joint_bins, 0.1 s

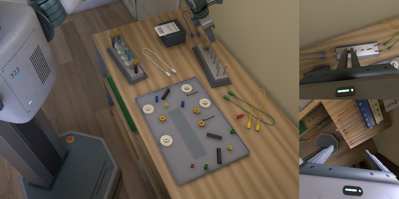R joints 22 131 -9 118 131 -87 15, 332 -501 1228, 0 0 -100, 0 -100 0, 128. L joints 105 70 -119 97 -109 62 63, 648 573 922, 37 20 -91, 49 -87 0, 13. Torso joints 700. Base. Camera 644 -458 1789, -17 57 -80, 97 26 -2

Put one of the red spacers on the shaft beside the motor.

128 128 128 128 128 128 128 255 128 128 128 128 128 128 128 0 128 128 128 128
